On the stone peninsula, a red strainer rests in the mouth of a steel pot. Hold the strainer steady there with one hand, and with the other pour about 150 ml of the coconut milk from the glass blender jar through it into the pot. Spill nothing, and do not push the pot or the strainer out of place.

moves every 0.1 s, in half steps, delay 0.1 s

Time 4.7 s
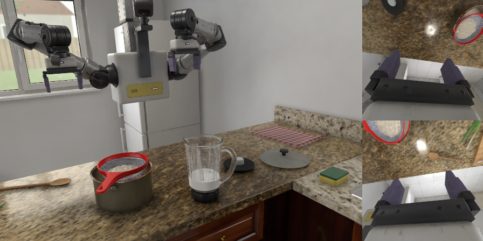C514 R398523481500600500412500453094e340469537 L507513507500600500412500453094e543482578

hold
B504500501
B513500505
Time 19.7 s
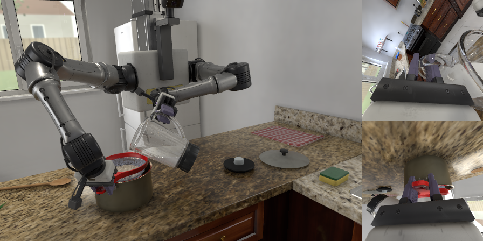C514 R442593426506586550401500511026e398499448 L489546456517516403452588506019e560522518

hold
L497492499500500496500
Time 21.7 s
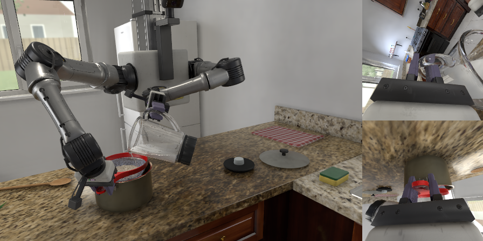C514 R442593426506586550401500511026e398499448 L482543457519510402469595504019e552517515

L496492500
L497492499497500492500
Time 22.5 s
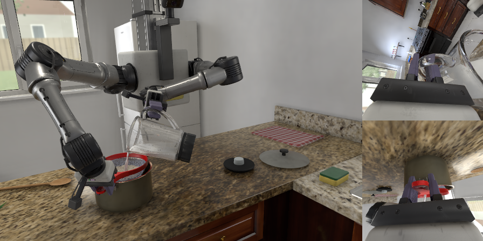C514 R442593426506587550401500511026e398499448 L481542457520510402473596504019e549516514

L496492500497500492500
L496490500497500492500
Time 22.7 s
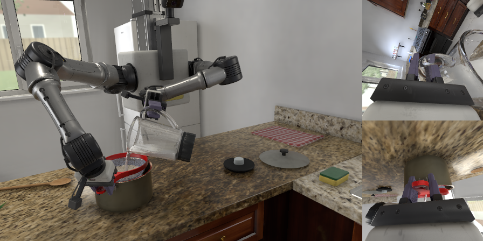C514 R442593426506587550401500511026e398499448 L480542457520509402475597503019e549515514

hold
L496492498497500492500
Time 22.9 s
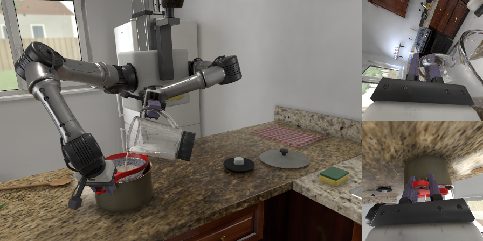C514 R442593426506587550401500511026e398499448 L480541457520508402476597503019e548515514

L494492499499500491500
hold
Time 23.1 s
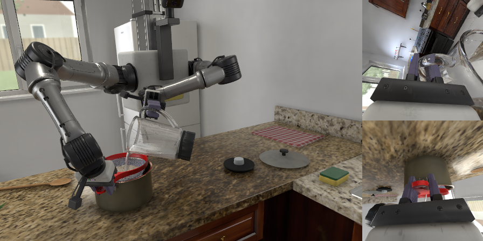C514 R442593426506587550401500511026e398499448 L479541457520507402477597503019e548515514

L497492499498500494500
L499494498498500494500
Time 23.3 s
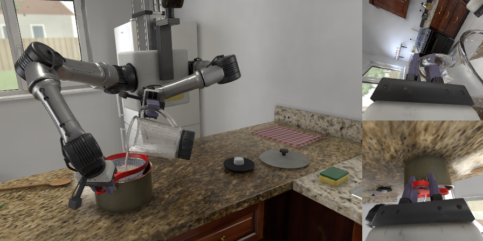C514 R442593426506587550401500511026e398499448 L479541457520508402478597503019e547514514

L499494498
hold
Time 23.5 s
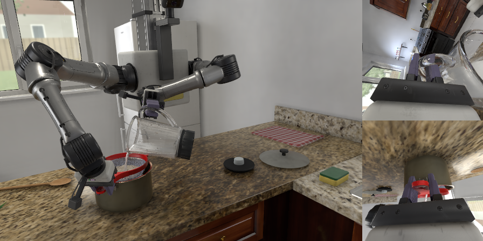C514 R442593426506587550401500511026e398499448 L479540457520507402479598503019e547514514

L500494500
hold
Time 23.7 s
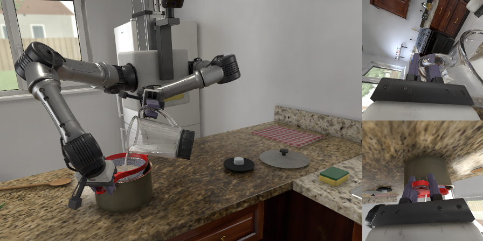C514 R442593426506587550401500511026e398499448 L478540457520507402479598503019e547514514

hold
hold
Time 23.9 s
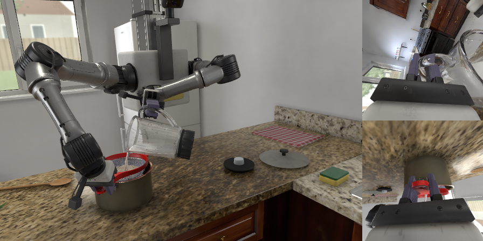C514 R442593426506587550401500511026e398499448 L478540457520507402479598503019e547514514

hold
hold
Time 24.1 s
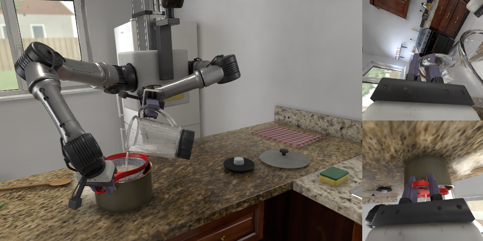C514 R442593426506587550401500511026e398499448 L478540457520507402479598503019e547514514

hold
hold
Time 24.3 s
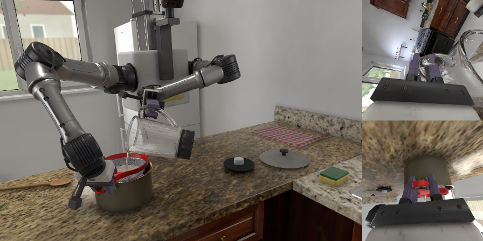C514 R442593426506587550401500511026e398499448 L478540457520507402479598503019e547514514

hold
hold
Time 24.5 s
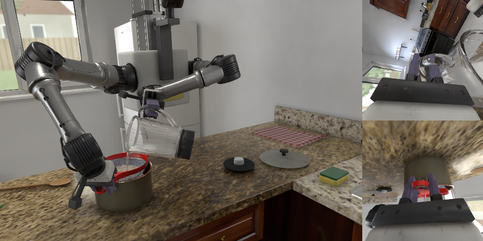C514 R442593426506587550401500511026e398499448 L478540457520507402479598503019e547514514

hold
hold
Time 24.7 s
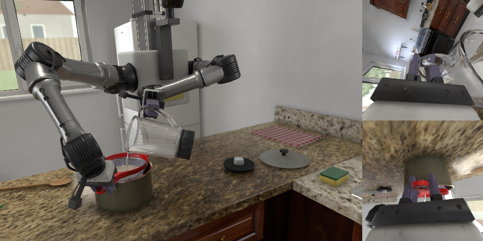C514 R442593426506587550401500511026e398499448 L478540457520507402479598503019e547514514

hold
L502496499
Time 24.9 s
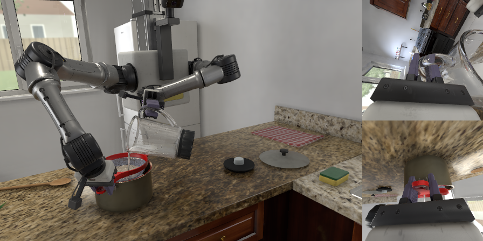C514 R442593426506587550401500511026e398499448 L478540457520507402479598503019e547514514

L506498498499500498500
L512502497500500504500
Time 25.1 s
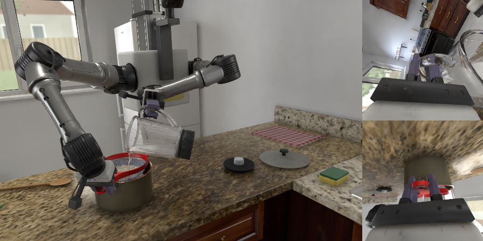C514 R442593426506587550401500511026e398499448 L479540457520507402478598503019e547514514

L518506495501500509500
L526508495501500513500
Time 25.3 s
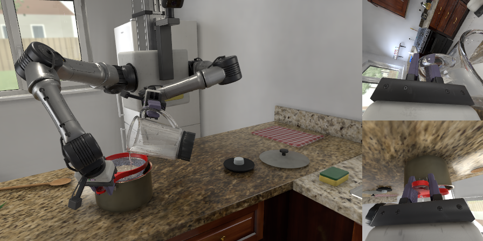C514 R442593426506587550401500511026e398499448 L480541457520509402474597504019e548515514

L530510495502500515500
L530510495504500517500e535520511
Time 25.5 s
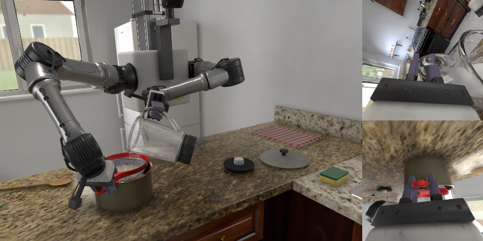C514 R442593426506586550401500511026e398499448 L483543457519511402467594504019e551517515

L532510494502500518500e536516512
L532508494502500518500e535512513
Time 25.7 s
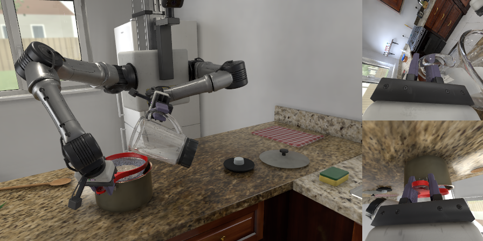C514 R442593426506587550401500511026e398499448 L486544456518514403460592506019e555520516

L533506496502500518500e536514515
L530502495502500515500e537516517
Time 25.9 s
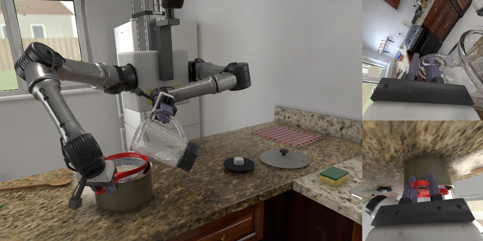C514 R442593426506587550401500511026e398499448 L490546456516516403453588507019e559522518

L527502494501500513500e531514516
L521500496501498509500e521508510
